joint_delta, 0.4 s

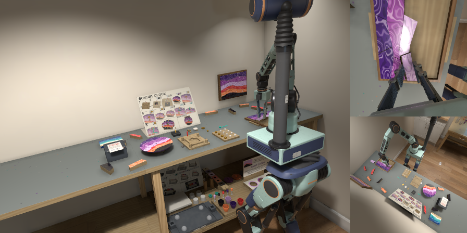R joints 49 38 23 103 -21 43 57, 451 -263 49, 0 0 -100, -96 -29 0, 29. Torso joints 363. Base. Camera -759 875 648, 88 -35 -33, -40 -91 -11

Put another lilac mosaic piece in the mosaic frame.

R492508498489499503504471 B500500500
